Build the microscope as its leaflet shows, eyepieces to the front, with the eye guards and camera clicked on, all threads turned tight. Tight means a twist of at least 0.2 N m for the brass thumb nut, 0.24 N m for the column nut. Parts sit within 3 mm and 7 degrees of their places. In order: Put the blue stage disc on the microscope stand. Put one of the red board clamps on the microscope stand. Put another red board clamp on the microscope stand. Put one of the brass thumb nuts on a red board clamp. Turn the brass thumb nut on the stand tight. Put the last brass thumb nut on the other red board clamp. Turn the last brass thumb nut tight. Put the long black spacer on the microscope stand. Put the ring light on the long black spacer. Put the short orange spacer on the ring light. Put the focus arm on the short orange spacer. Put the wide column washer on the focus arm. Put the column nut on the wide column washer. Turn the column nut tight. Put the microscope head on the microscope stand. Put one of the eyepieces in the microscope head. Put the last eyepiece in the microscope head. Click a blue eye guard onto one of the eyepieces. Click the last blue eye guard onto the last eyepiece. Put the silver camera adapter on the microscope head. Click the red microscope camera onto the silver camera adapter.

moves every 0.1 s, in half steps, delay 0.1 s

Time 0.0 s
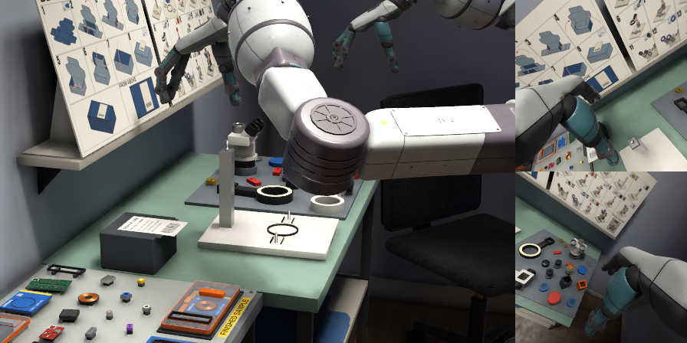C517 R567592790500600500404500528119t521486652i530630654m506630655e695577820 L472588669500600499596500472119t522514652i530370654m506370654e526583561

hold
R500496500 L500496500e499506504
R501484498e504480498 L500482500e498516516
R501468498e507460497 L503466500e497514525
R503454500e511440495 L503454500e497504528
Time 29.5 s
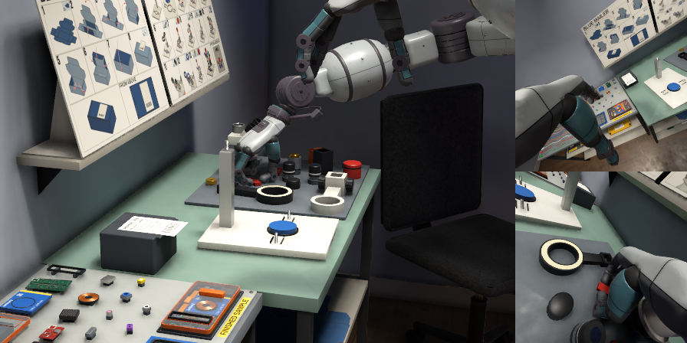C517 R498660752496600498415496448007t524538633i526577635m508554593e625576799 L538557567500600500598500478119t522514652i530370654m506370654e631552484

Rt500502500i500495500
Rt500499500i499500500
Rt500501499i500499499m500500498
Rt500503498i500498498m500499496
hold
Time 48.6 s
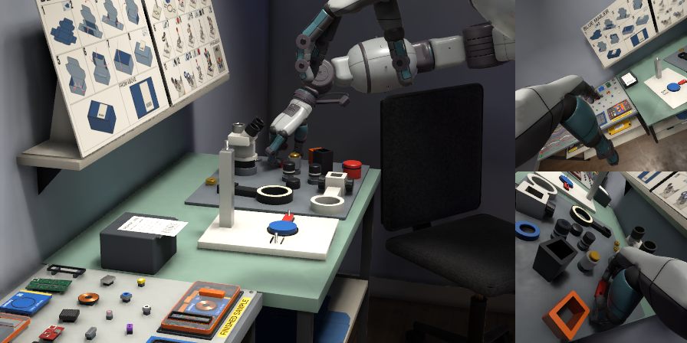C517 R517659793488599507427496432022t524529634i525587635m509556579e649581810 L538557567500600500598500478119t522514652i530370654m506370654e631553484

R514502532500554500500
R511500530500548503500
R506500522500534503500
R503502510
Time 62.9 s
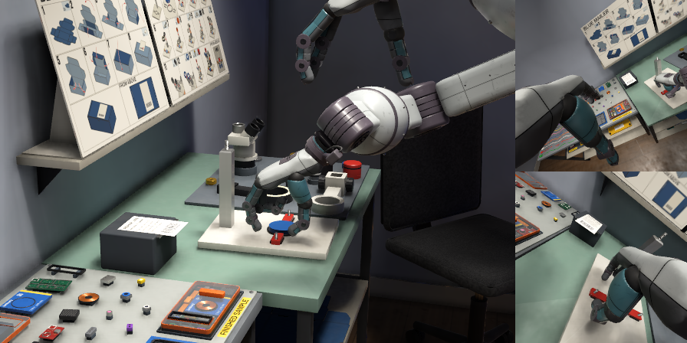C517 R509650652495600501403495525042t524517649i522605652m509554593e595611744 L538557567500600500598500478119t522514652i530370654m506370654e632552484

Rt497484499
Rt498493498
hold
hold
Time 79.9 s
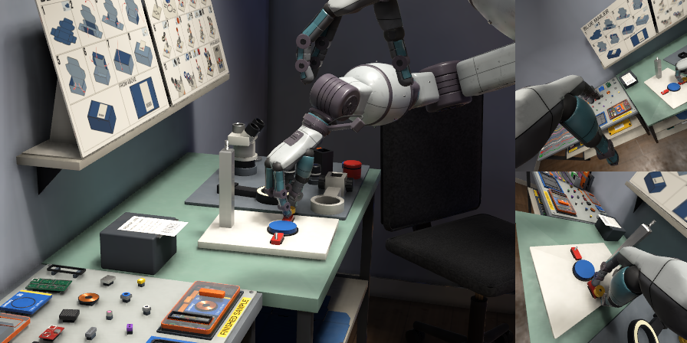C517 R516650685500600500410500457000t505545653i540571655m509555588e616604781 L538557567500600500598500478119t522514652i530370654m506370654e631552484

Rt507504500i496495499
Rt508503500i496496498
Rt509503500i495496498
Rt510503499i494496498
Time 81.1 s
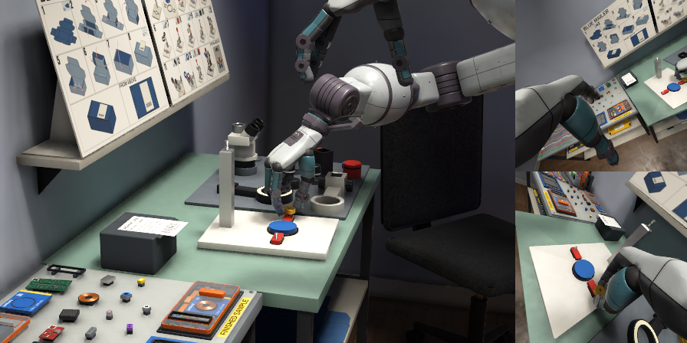C517 R516650685500600500410500457011t521536653i524580655m509555588e616604781 L537557567500600500598500478119t522514652i530370654m506370654e631552484

Rt492499500i507501500
Rt486504500i513496500
Rt484509500i514492500
Rt490509500i510491500
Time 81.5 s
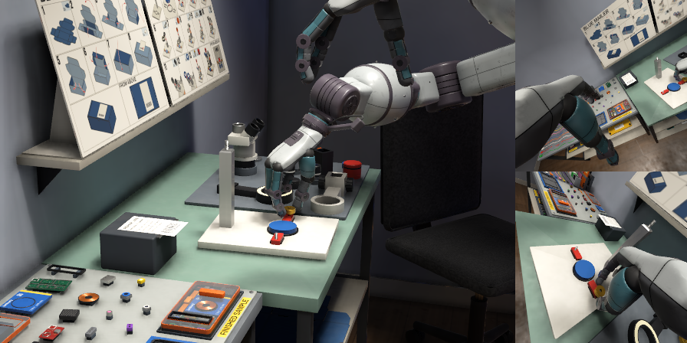C517 R516650684500600500410500457011t510536653i535580655m509555588e616604781 L538557567500600500598500478119t522514652i530370654m506370654e631552484

Rt498509500i502492499
Rt505509499i497491498
Rt507509499i494491498
Rt507504500i495495499
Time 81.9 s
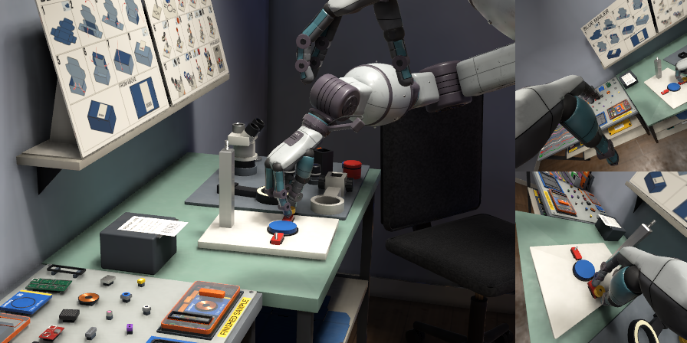C517 R516650684500600500410500457000t505545653i539570655m509555588e616604781 L538557567500600500598500478119t522514652i530370654m506370654e631552484

Rt507504500
Rt508503499i496496498
Rt510503499i495497498
Rt511503499i494497498
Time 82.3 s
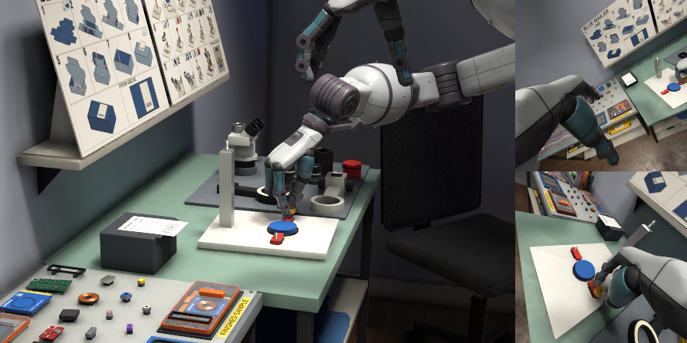C517 R516650684500600500410500457000t507543653i536572655m509555588e616604781 L538557567500600500598500478119t522514652i530370654m506370654e631552484

Rt512504499i493496498
Rt512505499i493495498
Rt511506498i494493498
Ri496493498
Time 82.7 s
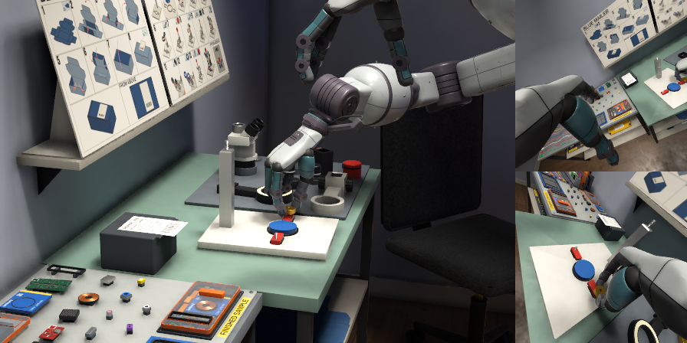C517 R516650685500600500410500457007t517538654i527578656m509555588e616604781 L537557567500600500598500478119t522514652i530370654m506370654e631552484

Rt503499499i497501499
Rt501496500i499504500
Rt500496500i500504500
R500500500t495498500i505502500
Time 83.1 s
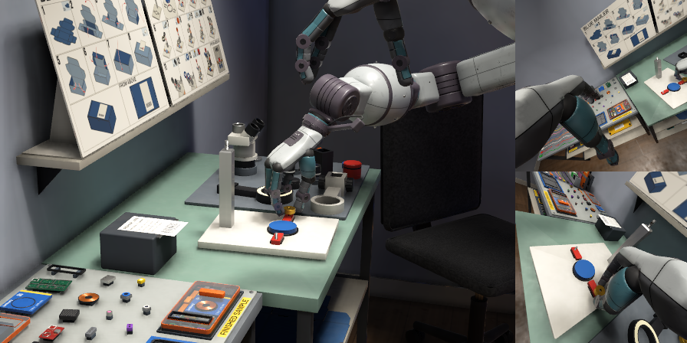C517 R516650684500600500410500457012t521535653i524581655m509555588e616604781 L538557567500600500598500478119t522514652i530370654m506370654e631552484

Rt488502500i511498500
Rt484507500i515494500
Rt487509500i513492500
Rt495509499i506492499
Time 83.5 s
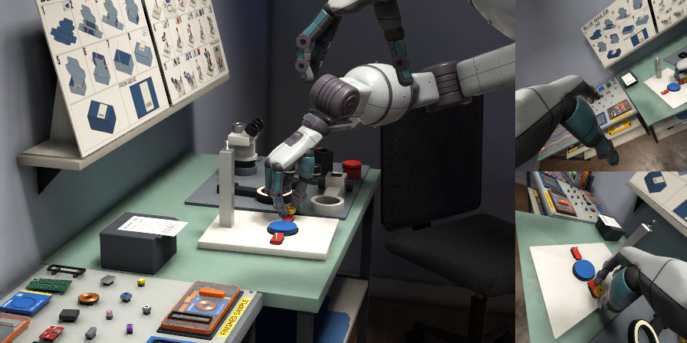C517 R516650685500600500410500457008t506538653i538578656m509555588e616604781 L538557567500600500598500478119t522514652i530370654m506370654e631552484

Rt503509499i498491498
Rt507509499i494491498
Rt508505500
Ri496495499
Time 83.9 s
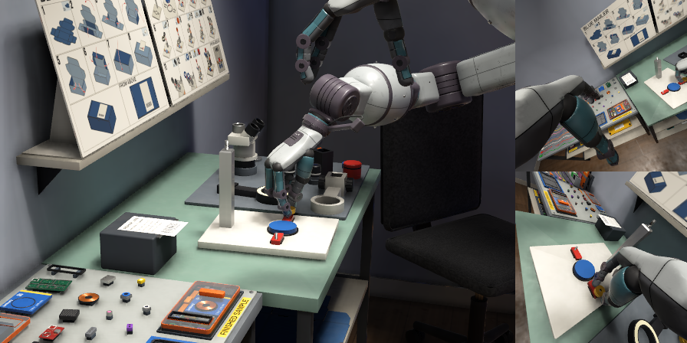C517 R516650684500600500410500457000t505546653i539571655m509555588e616604781 L538557567500600500598500478119t522514652i530370654m506370654e631552484

Rt508503500i496495498
Rt509503499i495496498
Rt511503499i494496498
Rt512503499i493496498
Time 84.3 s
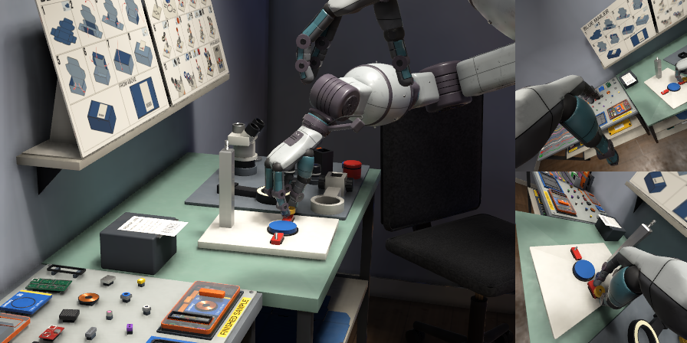C517 R516650684500600500410500457001t508542653i535573655m509555588e616604781 L538557567500600500598500478119t522514652i530370654m506370654e631552484

Rt512504499i493495498
Rt510506498i493494498
Rt509507498i495493498
Rt504499499i496501499
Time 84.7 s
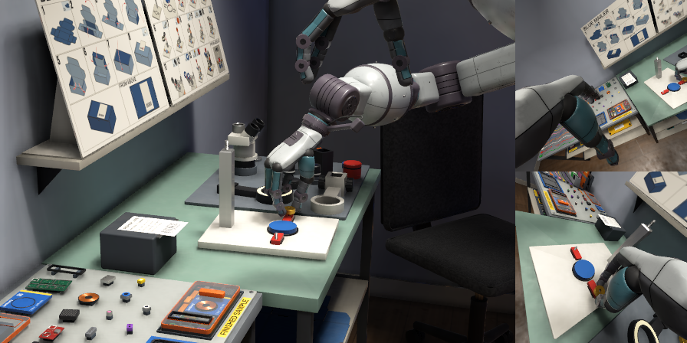C517 R516650685500600500410500457008t518538653i526578656m509555588e616604781 L537557567500600500598500478119t522514652i530370654m506370654e631552484

Rt503497499i499503499
Rt501496500i500505500
R500500500t498497500i503503500
Rt491500500i509500500
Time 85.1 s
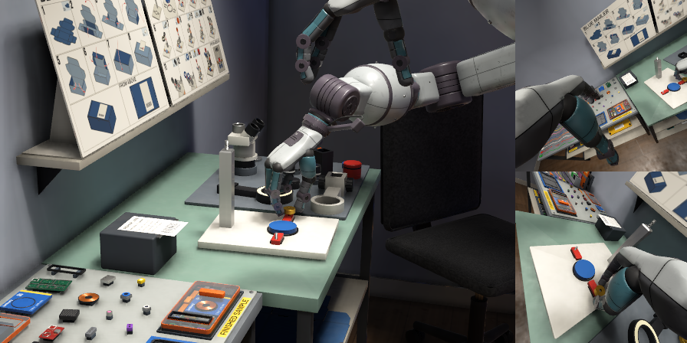C517 R516650685500600500410500457014t521534653i524582655m509555588e616604781 L538557567500600500598500478119t522514652i530370654m506370654e631552484

Rt485505500i514495500
Rt484509500i514492500
Rt491509500i508491500
Rt500509500i501492499
